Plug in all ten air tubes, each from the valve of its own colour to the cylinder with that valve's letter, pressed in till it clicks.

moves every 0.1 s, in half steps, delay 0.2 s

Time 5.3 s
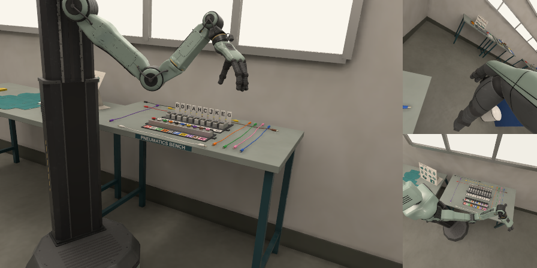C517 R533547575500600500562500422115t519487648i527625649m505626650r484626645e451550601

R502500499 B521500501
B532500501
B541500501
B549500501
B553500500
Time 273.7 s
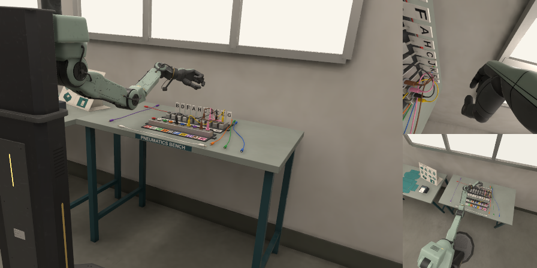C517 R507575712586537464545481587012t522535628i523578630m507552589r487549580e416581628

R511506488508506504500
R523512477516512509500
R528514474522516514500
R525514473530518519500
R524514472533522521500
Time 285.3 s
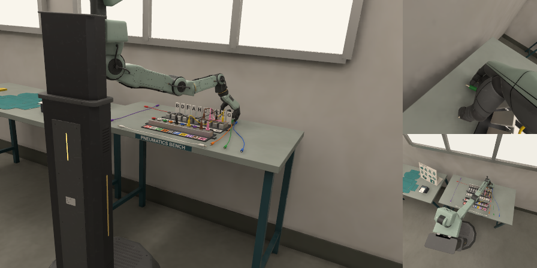C517 R551626745487595527596519478047t519511648i520601649m507552589r487549580e469570669

R496490501
R503476501t500501499i499498497
R506466498t500505493i500495491
R507468496t501508486i501493486
R508484487500494493500t502510482i502492486
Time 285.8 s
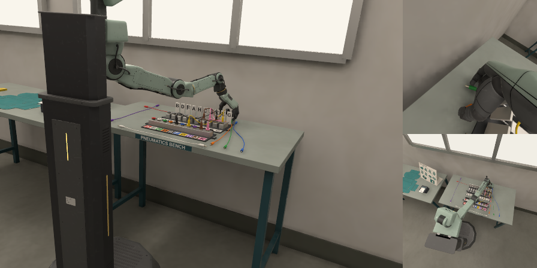C517 R550623745487595527596519478044t520512647i519598646m507552589r487549580e469570669

R511500478498490487500t502509488i502491492
R513512469496488483500t502509494i502491497
R513510469498488482500t501510499
R510510469498488482500i501495500
R511508473499488484500i500495500
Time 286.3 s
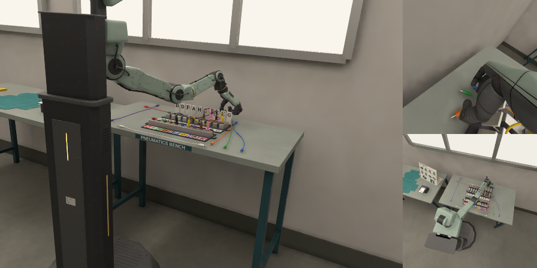C517 R553621740495597525599509486022t522527629i523584631m507552589r487549580e467583664

R506506484499494491500t500500499
R503504493t500500499
Rt500501500
Rt500501500i500497499
Rt500506498i501492497m500500497r500500497
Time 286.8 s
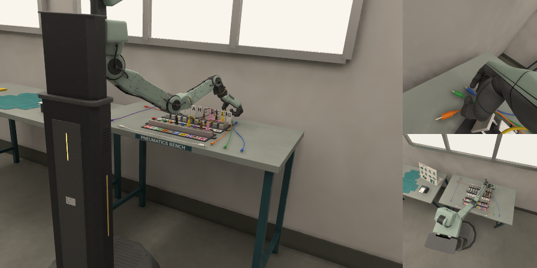C517 R555622735502597524600500492014t522532628i523579631m507552589r487549580e465590660

Rt499500500i500499500m500500501r500499500
R499502503500498500500t500500501r500500501
R502514511500490500500t500500501
R506526520500482500500
R509532523502478499500
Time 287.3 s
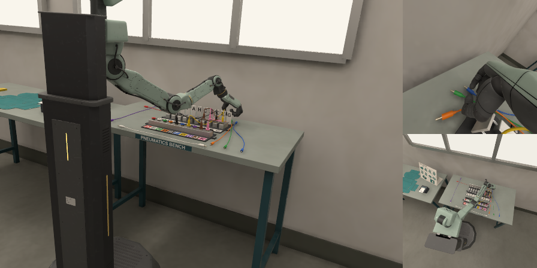C517 R555623735502597524600500493010t522535629i523576630m508552590r487548580e465590660

R507530522502480499500
R503528515500488500500
R501524509
R499518506i500499500
R499512503t500502500i500498500
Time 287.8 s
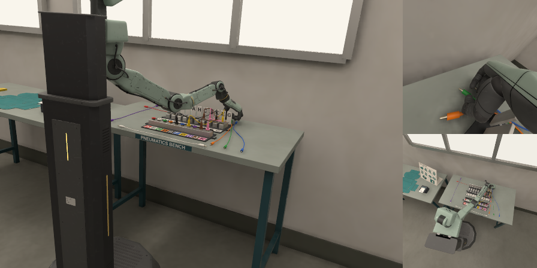C517 R557631741498597523600500509009t522536628i523577631m508552590r487549580e467588660

Rt500505500i501495500
Rt500504500i501495500
Ri501495500
Ri500495500
Rt500501500i500495500
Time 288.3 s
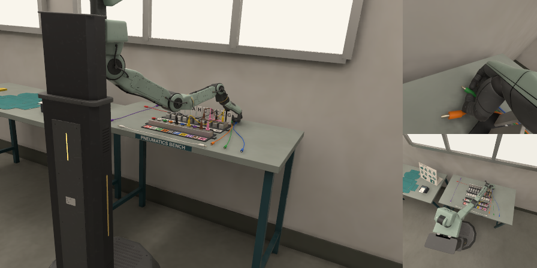C517 R557633741498597524600500509003t522540628i524572631m508552590r487549580e467588660

Ri500497498m500500499r500500499
Rt501509496i502491495m500500497r500500497
Rt502516492i503485491m500500496r500500496
Rt502517492i503483491m500500496
Rt502515493i503486492m500500496r500500497
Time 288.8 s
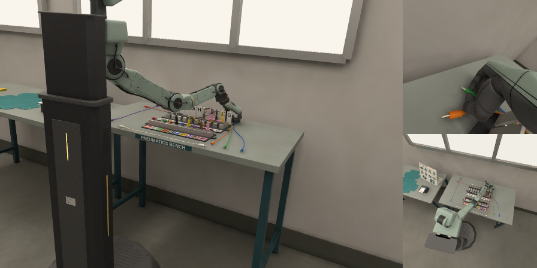C517 R557633741498597524600500509000t522541628i525568630m508552588r487549578e467588660

R500494500t502511496i502490495m500500496r500500497
R500488500t502507498i501493497m501500496r500500497
R500476500m501500496r500500497
R499464498t502508497i501492496m500500496r500501497
R500454493500498500500m500500496r500501497
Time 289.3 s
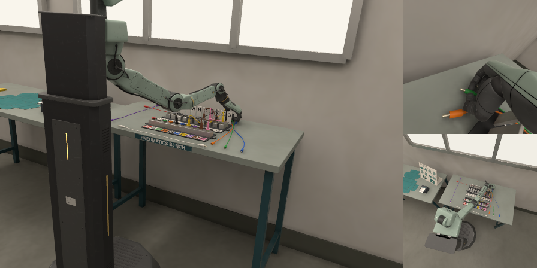C517 R557631741498597524600500509000t521542628i525567631m508552581r487549573e467588661

R499446488498496497500m500501497r500501497
R497436485489492491500
R495428482479484483500t502509496i501491495m500502499r500501498
R492420481472478476500t502511495i501489494m500501499
R491418480468476471500t503513494i502488493r500501499
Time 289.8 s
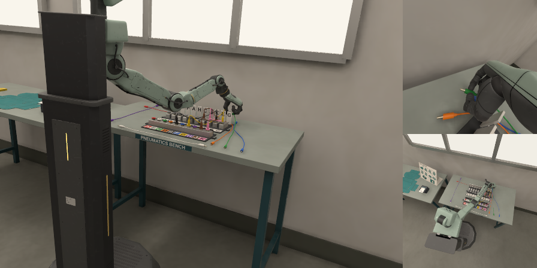C517 R556617738502598518599495514000t521542628i525567631m508553577r487550569e467587661

R491414477466474468500t503514493i503486492
R489412473466474468500t503516493i503485491
R487408470464476469500t503517492i503483490
R486406466464476469500
R485404460466476468500
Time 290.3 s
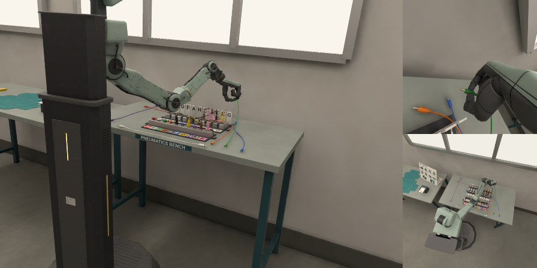C517 R555593730530595492588476541000t521543628i525567630m508554576r487551568e463589664

R484402455466476468500
R483402451463478467500
R481404447463478467500
R479408444463478467500
R480412441463480467500
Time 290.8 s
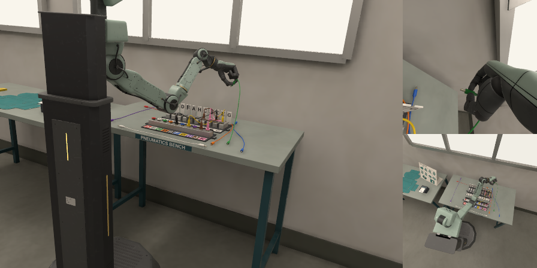C517 R551562715565571473563470571000t520543628i525567631m508554576r487551568e460592664

R480416439463482467500
R479420437463482467500
R478428440464482469500
R479434444467484469500
R482438449473486475500
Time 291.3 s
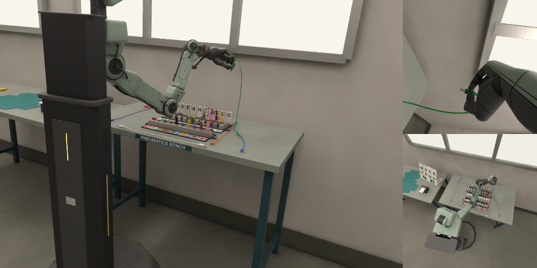C517 R546537698588536469539482590000t520543628i525567631m508554576r487551568e460595660

R485444452480490482500
R488452457488496489500
R491458465494498495500t504515493i503485491r500501499
R491464472499500498500t504514494i503487492
R493472478t504509496i502490495m500501499
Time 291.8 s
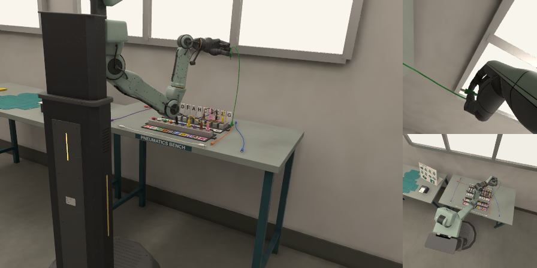C517 R542523687595517472529491595000t520543628i525567631m508554576r487551568e465593658

R497482488t503507497i501492496
hold
Rm500499500
hold
hold
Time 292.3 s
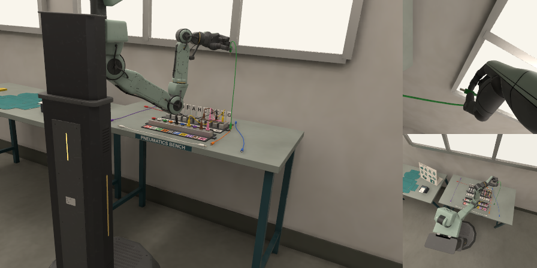C517 R541518683595517472529491595000t522542628i525567631m508555575r487552567e467590658

B497500500
B489500500
B477500500
B465500500
B456500500
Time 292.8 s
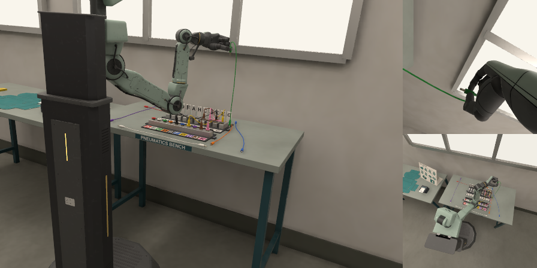C517 R540519681594517472530492595000t522542628i525567631m508554575r487552567e465590654

B450500500
B447500499
B446500499
B448500500
B453500500
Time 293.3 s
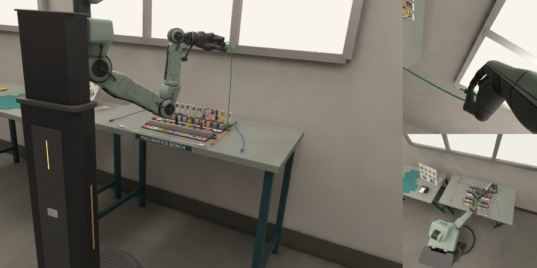C517 R531518655595517472530491595000t522542628i525567631m508554575r487552567e456590628

B461500500
B471500500
B482500500
hold
hold
